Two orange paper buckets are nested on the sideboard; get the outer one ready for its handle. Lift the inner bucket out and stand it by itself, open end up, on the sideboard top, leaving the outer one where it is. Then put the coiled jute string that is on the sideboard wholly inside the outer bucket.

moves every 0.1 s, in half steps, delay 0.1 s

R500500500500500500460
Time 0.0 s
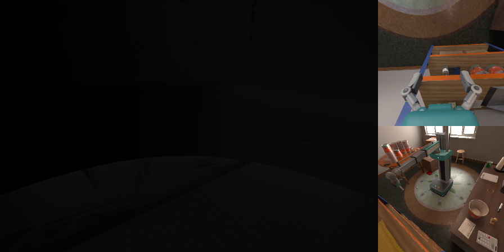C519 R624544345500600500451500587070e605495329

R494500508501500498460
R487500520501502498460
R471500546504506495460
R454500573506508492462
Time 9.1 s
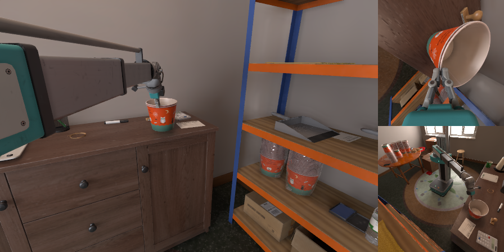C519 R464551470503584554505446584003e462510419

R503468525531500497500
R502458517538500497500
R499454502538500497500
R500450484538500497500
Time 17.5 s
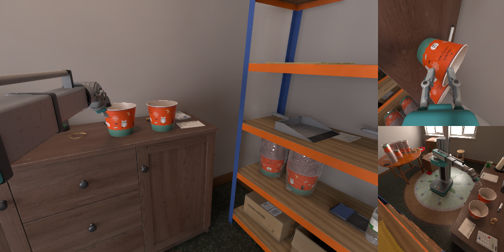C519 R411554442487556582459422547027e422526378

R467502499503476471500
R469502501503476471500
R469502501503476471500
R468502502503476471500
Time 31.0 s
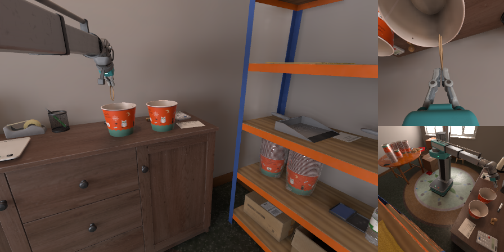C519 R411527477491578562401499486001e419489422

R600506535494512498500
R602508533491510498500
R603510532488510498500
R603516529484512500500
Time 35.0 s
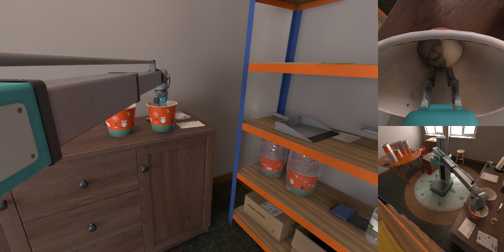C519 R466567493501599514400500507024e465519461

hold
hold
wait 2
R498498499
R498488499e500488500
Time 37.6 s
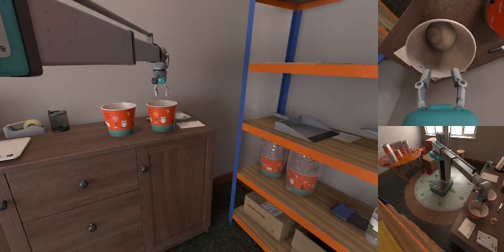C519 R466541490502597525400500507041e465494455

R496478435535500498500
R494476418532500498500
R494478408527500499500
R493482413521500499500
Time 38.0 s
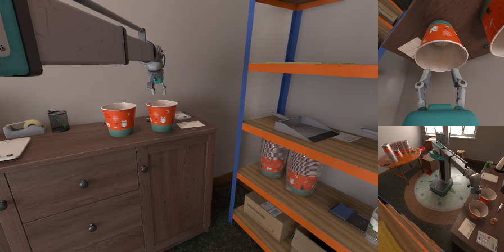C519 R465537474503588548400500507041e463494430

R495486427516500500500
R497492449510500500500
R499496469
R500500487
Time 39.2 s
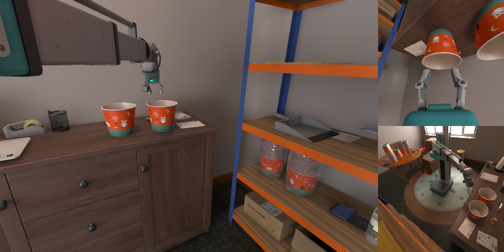C519 R464534459503582557400499507040e462494406

hold
hold
hold
hold
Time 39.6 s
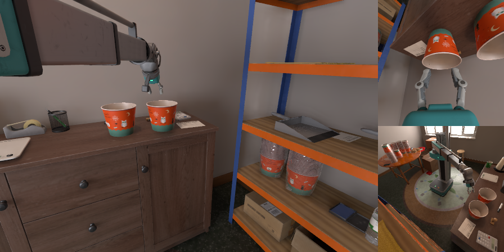C519 R464534459503582557400500507040e462494406

done
